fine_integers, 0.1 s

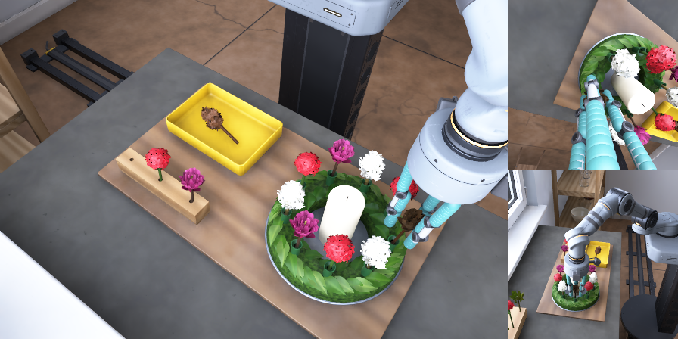R 486 428 128, 3 -4 -100, 93 -36 4, 32. Camera 868 420 681, -48 -34 -81, -59 81 1
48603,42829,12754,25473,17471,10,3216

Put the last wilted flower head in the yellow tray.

48562,42634,17554,26083,17227,17,2875
